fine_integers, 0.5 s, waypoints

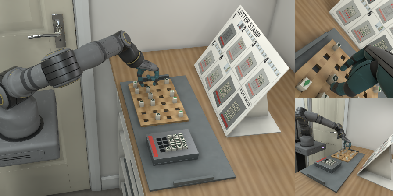R 510 102 55, 0 0 -100, 100 0 0, 18, tips 12 18 104, 12 61 105, 5 36 62. Base. Camera 231 -1017 913, 19 76 -63, 98 -22 3
50985,10221,5479,22239,22162,-39,1798,1236,1805,10442,1236,6092,10545,541,3632,6249,0,0,0

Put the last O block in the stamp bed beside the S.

50988,10201,4131,22238,22166,-30,640,1248,2564,10444,1293,5050,10557,538,3643,6272,20,1,2
